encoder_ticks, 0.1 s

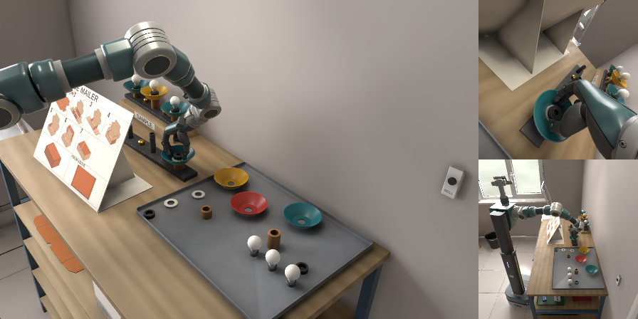R joints 21 107 -80 73 4 53 62, 251 -623 75, 1 1 -100, 84 55 1, 39, tips 15 19 124, 24 74 125, 6 74 125, -10 40 66, -22 39 59. Torso joints 789. Base. Camera -910 -245 787, 76 -39 -52, -44 -90 3
2282,3269,1137,2884,2095,2652,2752,39,15,19,124,24,74,125,6,74,125,-10,40,66,-22,39,59,789,0,0,2048

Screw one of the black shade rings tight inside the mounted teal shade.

2259,3181,1264,2734,1873,2892,2637,39,15,19,124,24,73,126,6,73,125,-10,40,66,-21,39,58,789,0,0,2048
